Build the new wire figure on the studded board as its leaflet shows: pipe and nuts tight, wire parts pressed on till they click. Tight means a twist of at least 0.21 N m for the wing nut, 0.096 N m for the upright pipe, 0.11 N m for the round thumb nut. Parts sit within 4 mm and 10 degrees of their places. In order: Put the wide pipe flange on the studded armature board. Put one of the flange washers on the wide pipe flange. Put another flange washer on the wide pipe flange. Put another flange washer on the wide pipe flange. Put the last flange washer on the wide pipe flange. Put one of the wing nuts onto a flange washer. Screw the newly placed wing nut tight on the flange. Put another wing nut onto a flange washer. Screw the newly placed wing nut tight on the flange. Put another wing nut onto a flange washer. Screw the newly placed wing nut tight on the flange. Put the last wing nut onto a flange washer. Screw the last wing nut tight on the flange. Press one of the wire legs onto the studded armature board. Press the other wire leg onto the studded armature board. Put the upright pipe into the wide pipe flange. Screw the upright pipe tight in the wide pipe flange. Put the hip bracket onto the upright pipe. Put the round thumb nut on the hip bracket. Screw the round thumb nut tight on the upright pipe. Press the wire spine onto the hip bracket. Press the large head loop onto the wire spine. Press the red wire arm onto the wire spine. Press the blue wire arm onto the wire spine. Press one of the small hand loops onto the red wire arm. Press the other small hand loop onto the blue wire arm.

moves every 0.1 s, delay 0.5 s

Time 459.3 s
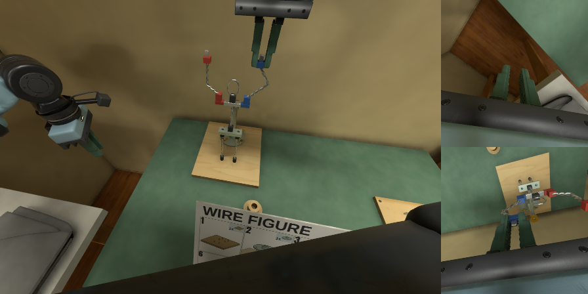C552 R519543335500600501402500519014e585510301 L412597322500600500533500406017e371540257 E490552

hold
R500499499500500500510
hold
R500499500
hold
R500497500
R500492500
R500488500
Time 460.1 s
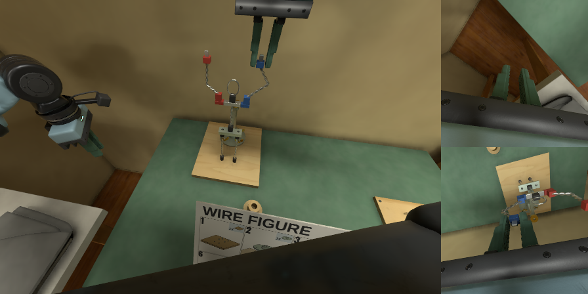C552 R519543335500600501402500519024e585510301 L412597322500600500533500406017e371540257 E490552

R500488500
R503486498500499500500
R509484494500498500500
R519489489500496500500
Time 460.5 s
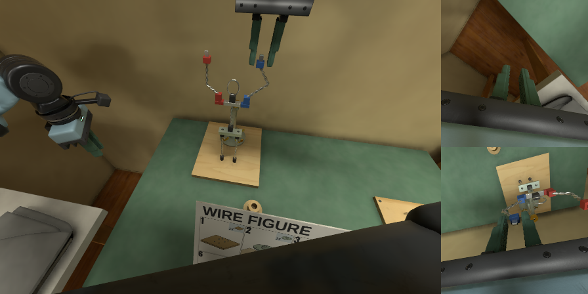C552 R520542335500600500402500519024e585510301 L412597322500600500533500406017e371540257 E490552

R530501482500493500500
R538512478500490500500
R542519477499488500500
R542522477499487500500
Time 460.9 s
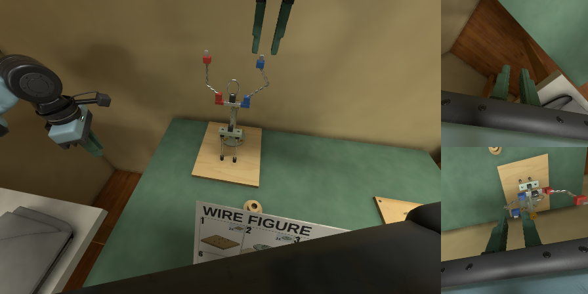C552 R521535334500600501402500518024e585507300 L412597322500600500533500406017e371540257 E490552

R541524477499486499500e543519479
R541526477500486499500
R541526477500486500500
R541527478499486500500
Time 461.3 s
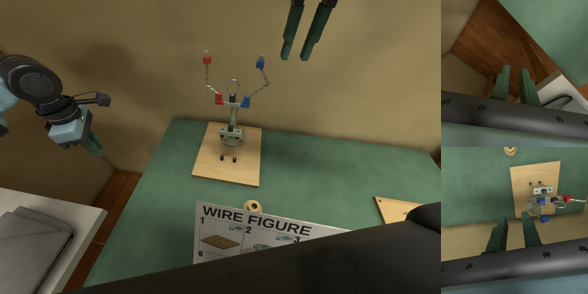C552 R534538326500600501400500506024e597510297 L412597322500600500533500406017e371540257 E490552

R541527478499486500500
R541527478499486500503
R540527478500487499500
R540527479500487499500
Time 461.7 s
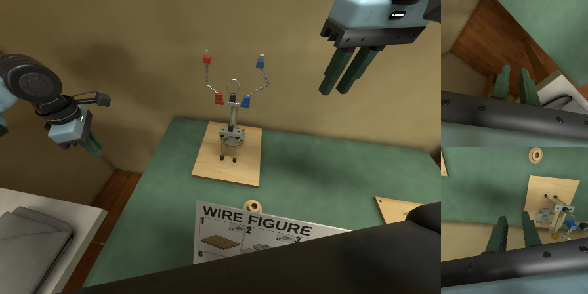C552 R552548315500600501401500485024e616518287 L412597322500600500533500406017e371540257 E490552

R540527479499486500500
R540527479499486500500
R540527480500486500500
R541527480500486500500
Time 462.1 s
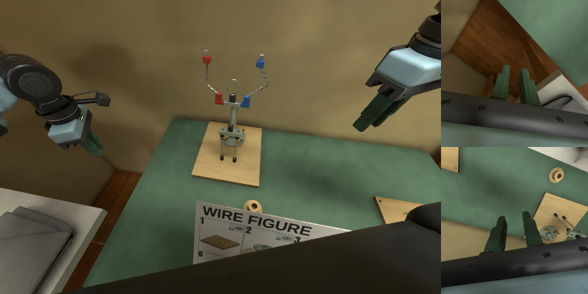C552 R571560306500600500407500464027e632530272 L412597322500600500533500406017e371540256 E490552

R541527479500487499500e507519445 Le500500499
R540527479500487499500e502518447
R540528480500486500500e499513445
R540529480500486500500e495506447
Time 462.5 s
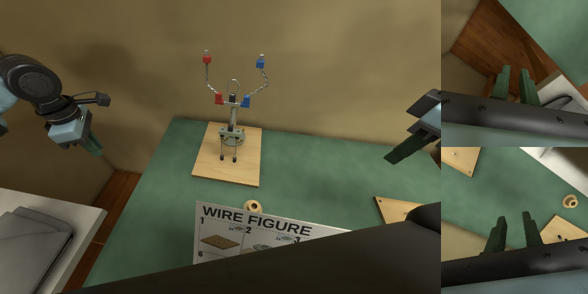C552 R588573296500600500416500445027e643540251 L412597322500600500533500406017e371540256 E490552

R541528480500486500500
R541527480500486499500
R541528480500486499500
R540528480500486500500e488505467 Le500500500
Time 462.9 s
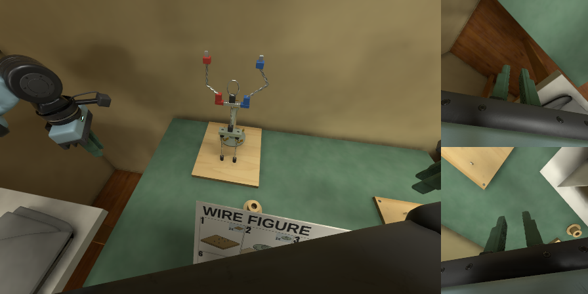C552 R606585287500600500429500429027e646549227 L412598322500600500533500406017e371540257 E490552

R539529480500486500500e490505472
R539529481500486500500e490504477 Le500500500
R539530481500486499500e492503482
R537532482500487499500e493503486 Le500501500
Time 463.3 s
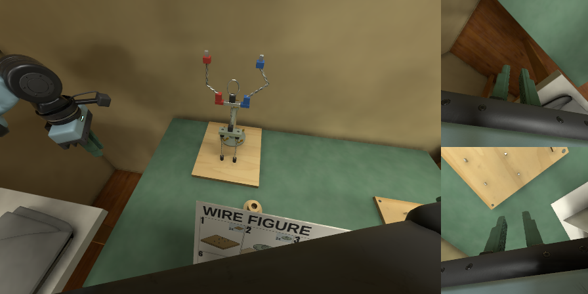C552 R624598278500600500446500416027e643551206 L412597322500600500533500406017e371540257 E490552

R535533482500489500500e494505490
R527530487501492500500
R516526492500495499500
R507516497500497499500
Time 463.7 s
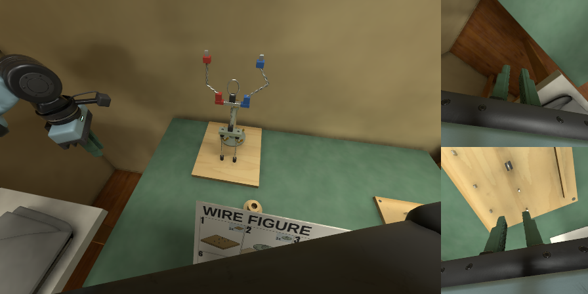C552 R644612267500600500467500405027e637552191 L412597322500600500533500406017e371540256 E490552

R502507499
hold
hold
hold
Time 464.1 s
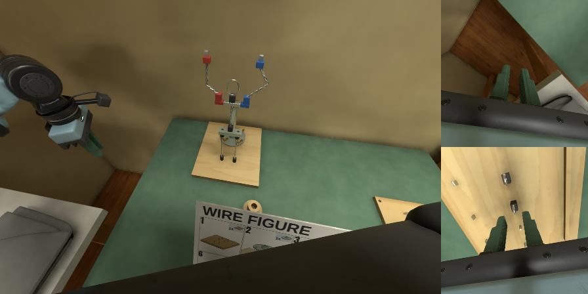C552 R655625262499600500479500402027e635554189 L412597322500600500533500406017e371540257 E490552

R500506501500501500500
R499512501e500505501
R500513501e500507502
R500511500
R500506500
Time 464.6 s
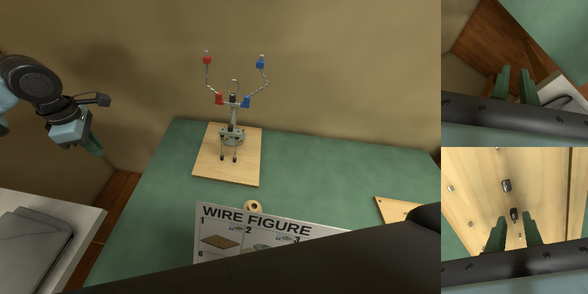C552 R656628261500600500481500402027e636554189 L412597322500600500533500406017e371540257 E490552

R500502500
hold
hold
R500500500500500500473
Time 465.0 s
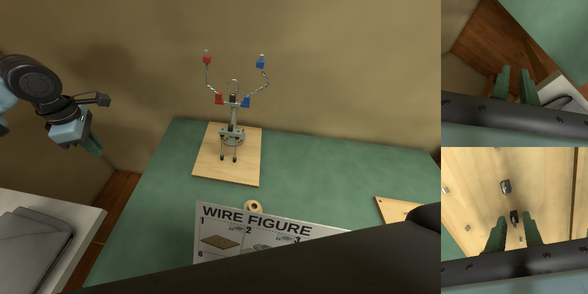C552 R656632261500600500480500402027e636556190 L412597322500600500533500406017e371540257 E490552

hold
hold
hold
hold
hold
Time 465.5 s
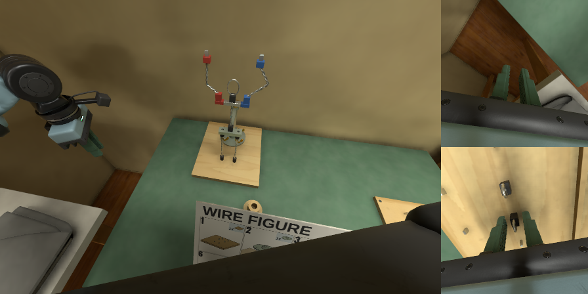C552 R656633261500600500480500402027e636556191 L412597322500600500533500406017e371540257 E490552

R500496500
R500488500
R495480502
R487474507e500496499
R477472512e501498501
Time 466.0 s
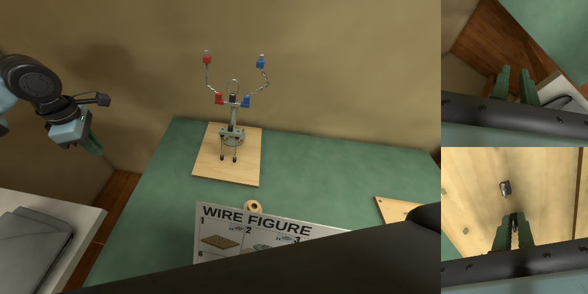C552 R656633261500600500480500402011e636556191 L412597322500600500533500406017e371540257 E490552

R467471517e504496506
R461471519e507495513
R458472519e508496516
R458472519e509498520
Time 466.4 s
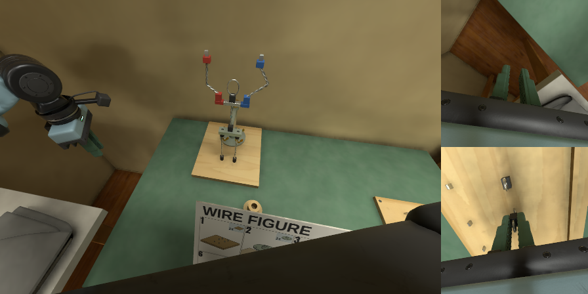C552 R654627262500600500480500402011e636554190 L412597322500600500533500406017e371540257 E490552

R458472519e510498524
R458473519e511497529
R457472519e511497535
R457472518e511496538
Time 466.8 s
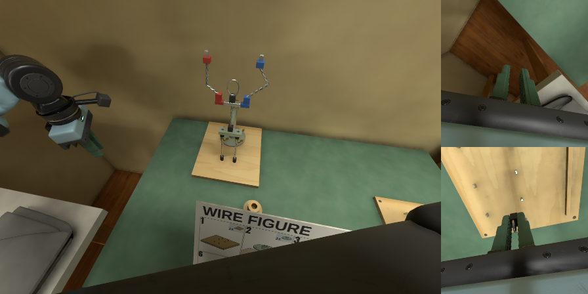C552 R639614270501600500480500402011e637553192 L412597322500600500533500406017e371540257 E490552

R458472517e509492543
R458472517e507492548
R457471518
R457472518
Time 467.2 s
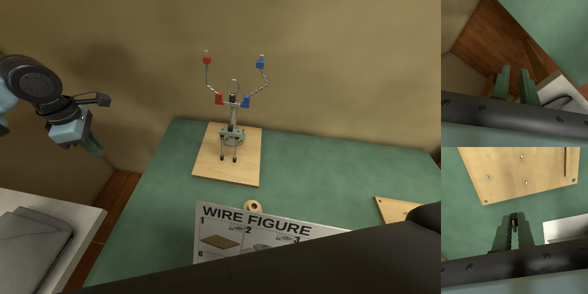C552 R621602278501600500480500402011e642552203 L412597322500600500533500406017e371540257 E490552

R458472517
R458472517
R458472518
R457472518
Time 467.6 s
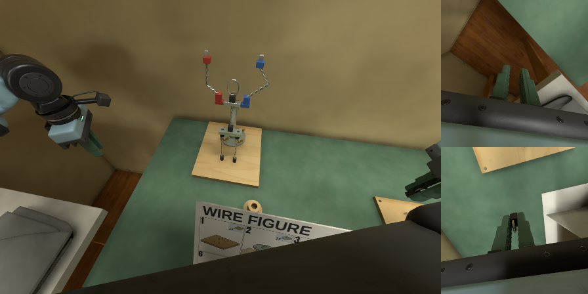C552 R602589286501600500480500402011e646549222 L412597322500600500533500406017e371540257 E490552

R457472517e475476552
R457472518e472474548
R457473518e469476544
R457474519e467478540
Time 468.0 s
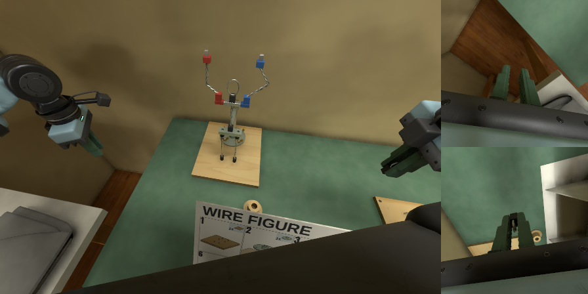C552 R583576294500600500480500402011e644542247 L412597322500600500533500406017e371540257 E490552

R457474519e463476536
R457474519
R457475520
R457476520
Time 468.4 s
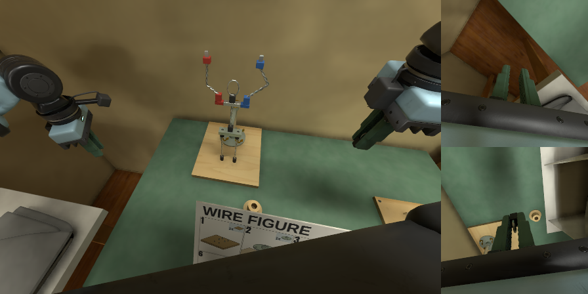C552 R564564302501600500480500402011e634532271 L412598322500600500533500406017e371541257 E490552

R456477521
R456478522
R455480522500499501500e454475511
R456482523e454473506
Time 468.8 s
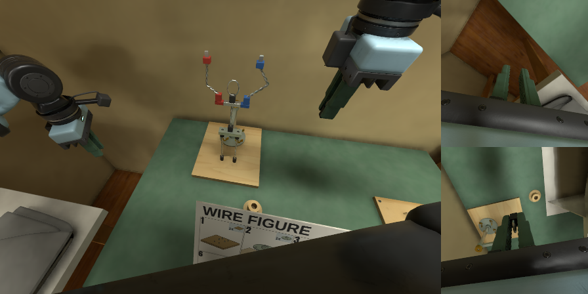C552 R545552311500600500480500402011e617522288 L412598322500600500533500406017e371540257 E490552

R456483525e451481506
R456486526501500500500
R456489528
R461495526
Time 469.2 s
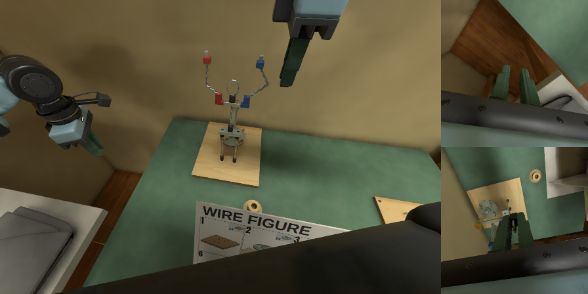C552 R526542321500600499480499402011e597514298 L412598322500600500533500406017e371540257 E490552

R470502521
R482504514
R493502507
hold
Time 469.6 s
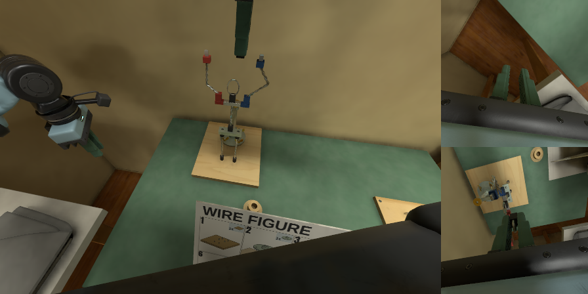C552 R506534332500600499481499402011e575505301 L412597322500600500533500406017e371540257 E490552

hold
hold
R499501500
R497501501
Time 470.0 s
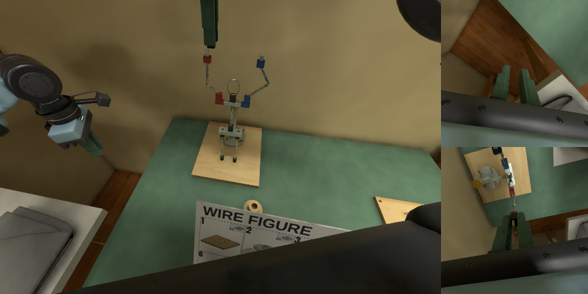C552 R495534339500600499481499402011e557505302 L412597322500600500533500406017e371540256 E490552

R495501502
R495501501
R496501500
R498502501
R500503501
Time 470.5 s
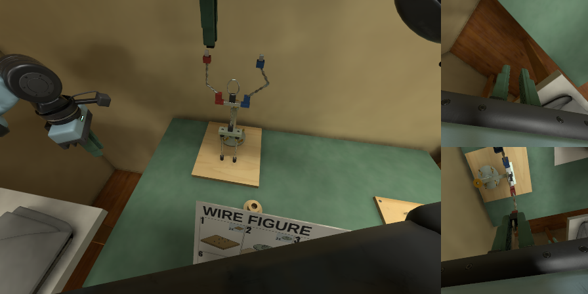C552 R494535340500600500481500402011e556505302 L412597322500600500533500406017e371540257 E490552

R500503500
R500503500
R500504500
R500505500
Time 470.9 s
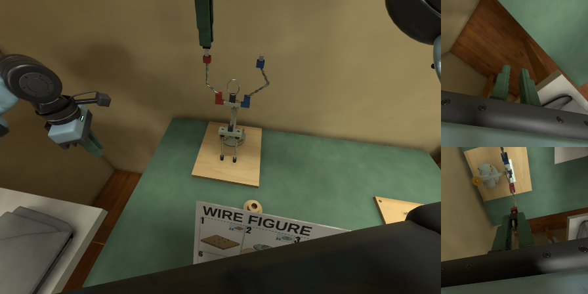C552 R492535340500600500481500402011e554505302 L412597322500600500533500406017e371540257 E490552

R500505500
R500504500
R500503500
R500503500
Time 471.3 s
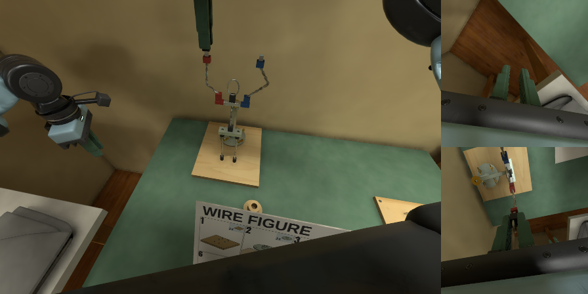C552 R492536340500600500481500402011e554506303 L412597322500600500533500406017e371540257 E490552

R500503500
R500505500
R500506500
R501507501
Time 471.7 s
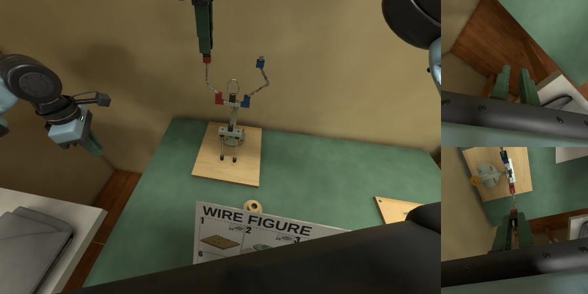C552 R492538340500600500481500402011e555507303 L412597322500600500533500406017e371540257 E490552

R501508501
R500509501
hold
hold
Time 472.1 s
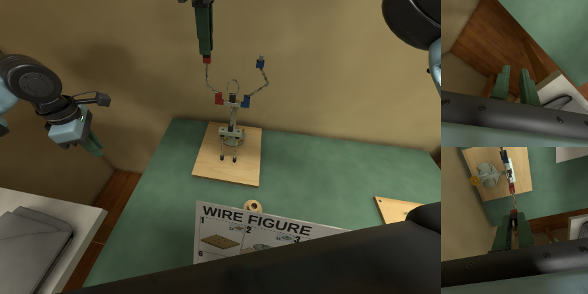C552 R492539340500600500481500402011e556507303 L412597322500600500533500406017e371540257 E490552

R501505501
R501502501
R500501501
hold
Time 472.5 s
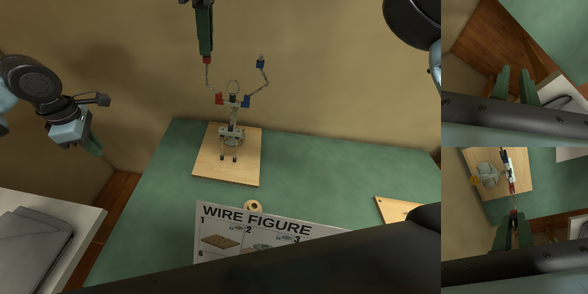C552 R492539340499600500481500402011e556507304 L412597322500600500533500406017e371540257 E490552

hold
R500500500
R500499500
hold
R500499500
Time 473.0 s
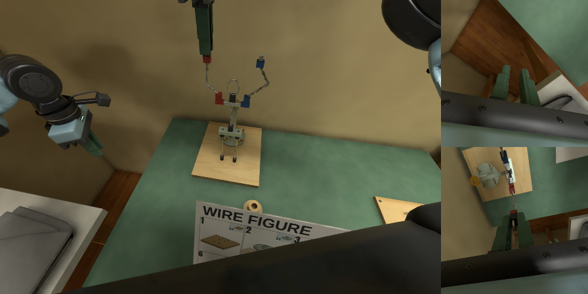C552 R492539340500600500481500402011e555507303 L412597322500600500533500406017e371540257 E490552

hold
hold
R500499500500500500513
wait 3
R500496500
R500487500
R503481498
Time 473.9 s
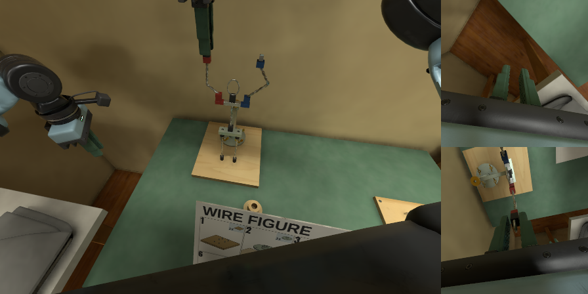C552 R492539340500600500480500402024e555507303 L412597322500600500533500406017e371540257 E490552

R510480494
R522486488
R535495481
R543503477
R545510476e556504496
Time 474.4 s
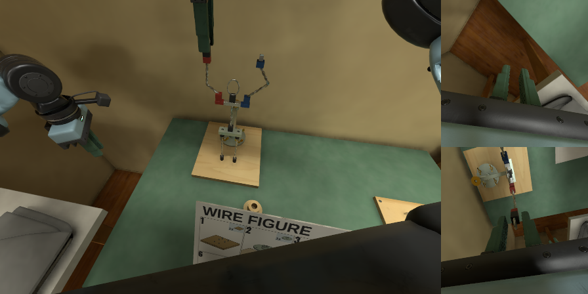C552 R492536340500600500481500402024e554506302 L412597322500600500533500406017e371540256 E490552

R544516476e555507493
R544519476e552511491
R544521478e550516489
R543521478e547516486
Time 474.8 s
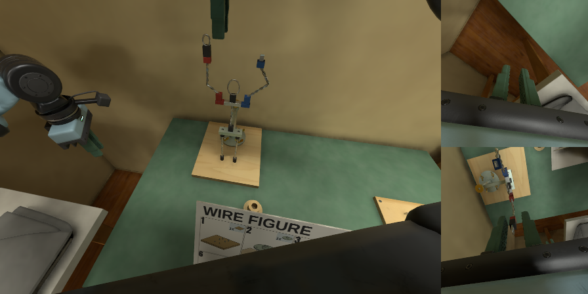C552 R502530335500600500481500402024e565503301 L412597322500600500533500406017e371540257 E490552

R543522478e546517483
R543523478e545519480
R542524479e542520478
R542524479e540521475
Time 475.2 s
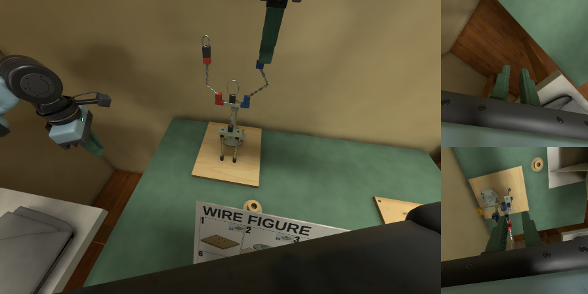C552 R521537324500600501481501402024e589507299 L412598322500600500533500406017e371541257 E490552

R542525480e539522471
R542525480
R542525480
R542525480
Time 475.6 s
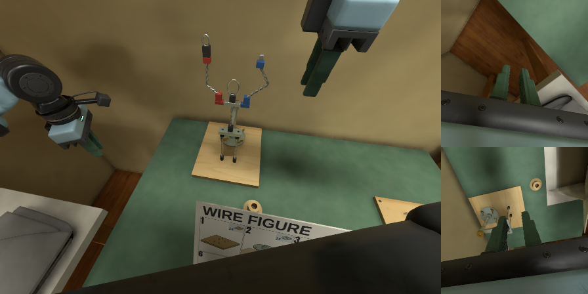C552 R540546314500600501481500402024e610514291 L412597322500600500533500406017e371540257 E490552

R542525481
R542525481
R542526481
R541526482
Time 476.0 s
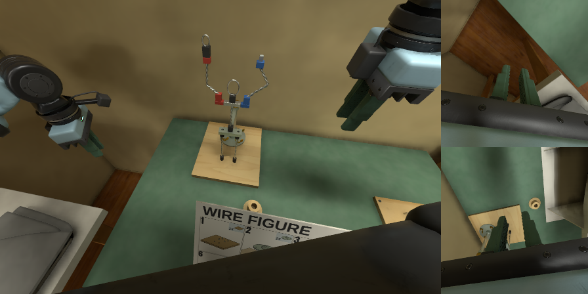C552 R559557305500600500481500402024e627524278 L412598322500600500533500406017e371540257 E490552

R541526482
R541526481e507524444
R542527482500500500503
R541527483e499512444
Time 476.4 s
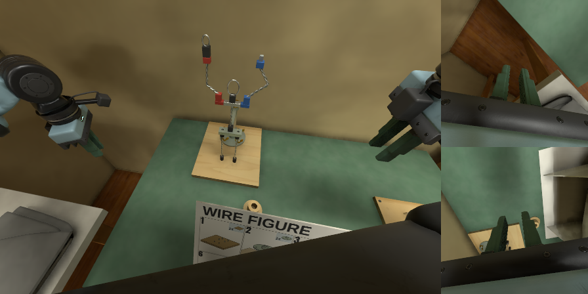C552 R577569296500600500481500402024e640537258 L412597322500600500533500406017e371540257 E490552

R542526482e496500443
R543525482
R543526483
R542526483
